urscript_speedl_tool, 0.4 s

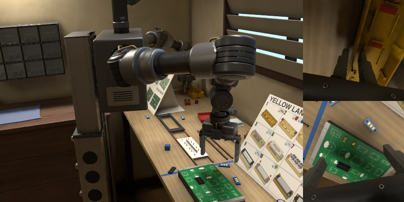R 207 535 957, 0 100 0, 86 0 -51, 110. L 205 615 1987, 0 100 -1, 97 0 24, 19. Base. Camera 1415, -2 32 95, 100 6 0

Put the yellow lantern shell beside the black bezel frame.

speedl(in_tool([0.000, 0.000, 0.000, 0.00, 0.00, 0.00]), a=5) # right
rq_move(0) # right
speedl(in_tool([0.000, 0.000, -0.002, 0.00, 0.00, 0.00]), a=5) # left
rq_move(254) # left
set_base([0.000, 0.000, 0.000])
